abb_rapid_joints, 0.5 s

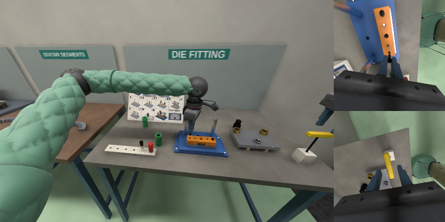R joints 110 83 -91 113 -81 106 -61, 603 -563 201, 0 0 -100, -100 -5 0, 44. L joints 104 28 -92 119 102 -88 160, 597 -37 131, 0 0 -100, -94 35 0, 12. Torso joints 538. Base. Camera 151 9 474, 86 14 -49, 16 -99 -1
T_ROB_R: MoveAbsJ [109.9,83.2,-91.0,113.2,-80.6,105.8,-61.5], vmax, fine, tool0;
T_ROB_R: g_MoveTo 43.9;
T_ROB_L: MoveAbsJ [103.6,28.4,-92.1,118.6,102.4,-88.0,159.6], vmax, fine, tool0;
T_ROB_L: g_MoveTo 11.6;
Set_torso [538.3];
Set_base [0.0,0.0,0.0];

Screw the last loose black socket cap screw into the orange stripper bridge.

T_ROB_L: MoveAbsJ [103.2,28.4,-92.4,118.8,101.8,-87.5,160.0], vmax, fine, tool0;
T_ROB_L: g_MoveTo 0.0;
Set_base [0.0,-0.1,0.0];
